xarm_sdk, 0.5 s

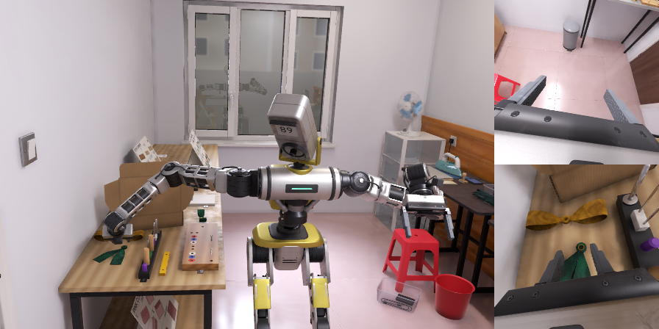R -96 -699 54, -71 -9 -70, -12 99 0, 50. L 420 317 315, 73 -10 -68, -14 -99 -1, 110. Base. Camera 1441 -314 800, -96 8 -26, 8 100 3
right.set_servo_cartesian([-96.1, -698.7, 53.8, -179.9, -45.9, -173.1])
right.set_gripper_position(385)
left.set_servo_cartesian([419.7, 317.0, 315.5, -179.2, -47.2, -8.7])
left.set_gripper_position(850)
base.move(0.0, 0.0, 0.0)

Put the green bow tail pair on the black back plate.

right.set_servo_cartesian([-122.8, -694.0, 20.8, -179.9, -45.9, -173.7])
left.set_servo_cartesian([419.8, 317.1, 315.4, -179.2, -47.2, -8.7])
